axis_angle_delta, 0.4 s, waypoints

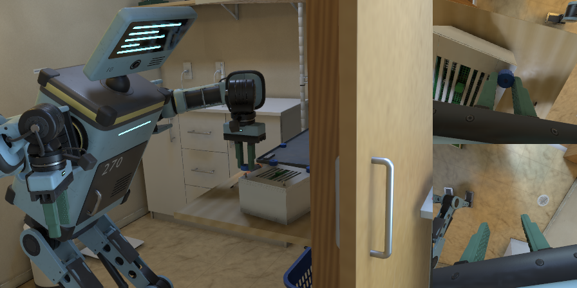R 290 -473 172, 0 0 -100, 39 -92 0, 50. L 495 55 142, -1 1 -100, -98 18 1, 24. Base. Camera 939 -1121 542, -40 88 -26, 92 39 -7

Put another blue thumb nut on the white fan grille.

right position: 0.0 0.0 0.0
left position: 0.0 0.0 -1.3; rotation: -0.41 -0.91 0.07 0.1; gripper: 0.0
